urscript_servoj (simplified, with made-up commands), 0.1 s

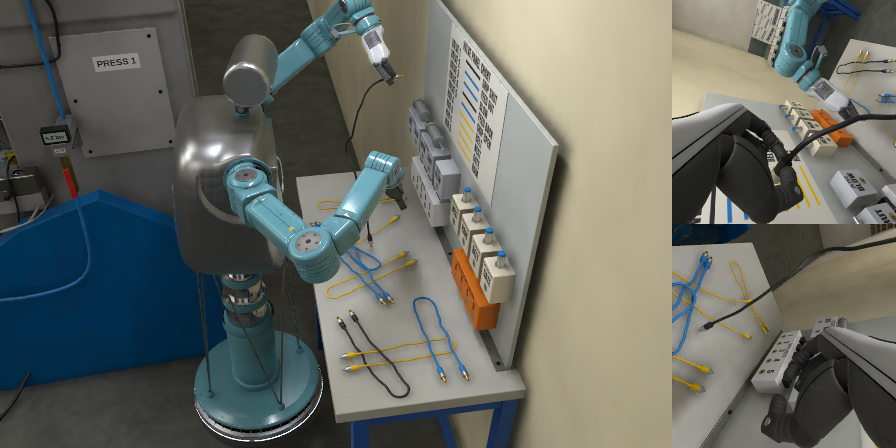R joints 98 70 -75 122 103 -59 -46, 451 -211 260, 47 0 -88, 1 100 0, 12, tips 17 28 106, 18 66 108, 6 44 74. L joints 129 11 -65 75 103 -82 -24, 452 -43 521, 47 0 -88, 0 100 0, 3, tips 18 -34 107, 19 -57 108, 6 -46 62. Torso joints 320. Base. Camera 105 -1547 1245, 10 79 -61, 99 -14 -2
right: servoj([1.7112, 1.2230, -1.3076, 2.1348, 1.7998, -1.0232, -0.8088])
right: rq_move(223)
right: set_thumb([0.017, 0.028, 0.106])
right: set_index([0.018, 0.066, 0.108])
right: set_middle([0.006, 0.044, 0.074])
left: servoj([2.2501, 0.1988, -1.1376, 1.3053, 1.7947, -1.4305, -0.4157])
left: rq_move(248)
left: set_thumb([0.018, -0.034, 0.107])
left: set_index([0.019, -0.057, 0.108])
left: set_middle([0.006, -0.046, 0.062])
set_torso([0.320])
set_base([0.000, 0.000, 0.0000])

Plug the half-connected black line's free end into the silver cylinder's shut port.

right: rq_move(224)
right: set_index([0.017, 0.066, 0.108])
right: set_middle([0.006, 0.044, 0.075])
left: rq_move(255)
left: set_thumb([0.018, -0.041, 0.104])
left: set_index([0.020, -0.049, 0.103])
set_base([0.000, 0.000, 0.0010])
